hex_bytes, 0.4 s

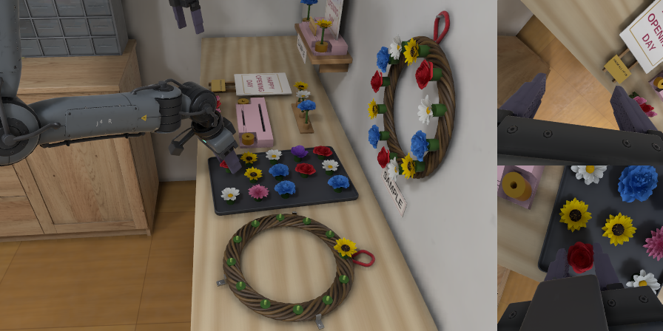R -44 604 770, 30 93 23, 61 0 -79, 37. L -189 468 1317, 15 99 -1, 64 -11 -76, 94. Base. Camera 644, 0 62 78, 100 0 0

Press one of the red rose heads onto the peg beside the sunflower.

8ECA7458D7EA802835ACB800800800800800800000800800800
